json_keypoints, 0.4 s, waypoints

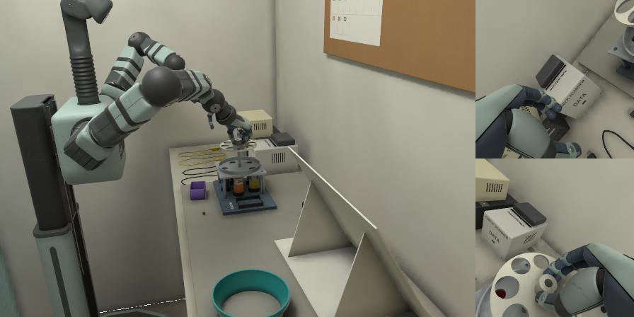R 500 -28 201, -4 35 -94, 98 22 4, 16, tips 12 24 104, 19 53 105, 6 53 105, -9 36 47. L 469 189 196, 1 1 -100, -100 0 -1, 45, tips 12 -10 105, 20 -68 105, 6 -68 105, -9 -34 55. Base. Camera 288 -1310 620, 15 93 -35, 98 -18 -5
{"right": {"points": [505.2, -69.1, 314.0, 482.7, -31.6, 200.8, 518.1, -23.7, 202.1], "thumb": [12.1, 24.0, 104.0], "index": [19.5, 53.2, 105.4], "middle": [5.6, 52.8, 105.1], "ring": [-8.7, 36.0, 46.9]}, "left": {"points": [467.9, 188.8, 316.1, 436.6, 189.4, 195.8, 501.4, 189.5, 196.4], "thumb": [12.2, -10.5, 104.8], "index": [19.8, -68.0, 105.2], "middle": [5.8, -67.7, 105.2], "ring": [-8.5, -33.8, 55.1]}, "base": [0.0, 0.0, 0.000]}

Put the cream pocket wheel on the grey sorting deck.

{"right": {"points": [504.8, -69.1, 297.9, 489.3, -29.9, 185.1, 510.3, -25.2, 185.9], "thumb": [14.0, 38.0, 100.0], "index": [18.3, 45.1, 103.1], "middle": [5.3, 46.7, 102.9], "ring": [-8.7, 36.0, 46.8]}, "left": {"points": [468.1, 188.6, 316.0, 436.7, 189.3, 195.7, 501.8, 189.4, 196.3], "thumb": [12.3, -10.6, 104.8], "index": [19.8, -67.7, 105.3], "middle": [5.7, -67.7, 105.1], "ring": [-8.5, -33.7, 55.0]}, "base": [0.0, 0.1, 0.000]}
